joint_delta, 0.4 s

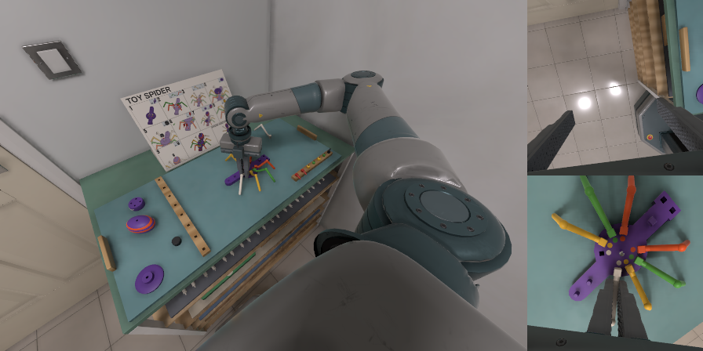R joints 84 55 -93 117 -97 84 112, 526 -289 850, 0 1 -100, -76 -65 0, 8. L joints 93 71 -74 121 101 -106 52, 469 401 1034, 0 0 -100, 0 -100 0, 128. Torso joints 663. Base. Head -39 49. Camera 115 -48 1385, 51 -41 -76, -63 -78 0

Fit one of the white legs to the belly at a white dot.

R488501498497491489498492 B500500500 E501500
